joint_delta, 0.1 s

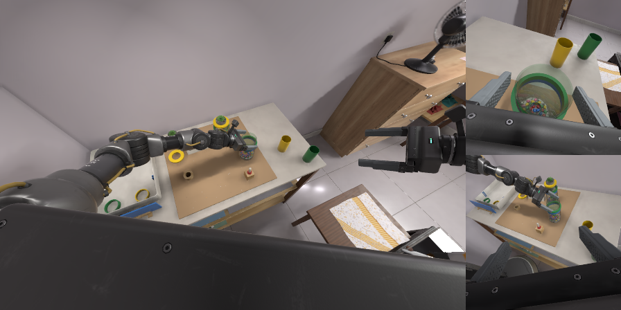R joints 76 93 -74 129 -37 24 -106, 414 -333 1235, 36 75 -55, 90 -43 1, 110. L joints 54 21 -88 76 -9 -8 -119, 630 -16 951, 49 -72 -49, -83 -56 0, 100. Torso joints 903. Base. Head 7 57. Camera 119 8 1586, 54 6 -84, 12 -99 0

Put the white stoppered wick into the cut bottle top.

R493472499519488444524500 L510531504553486478512500 B500500500
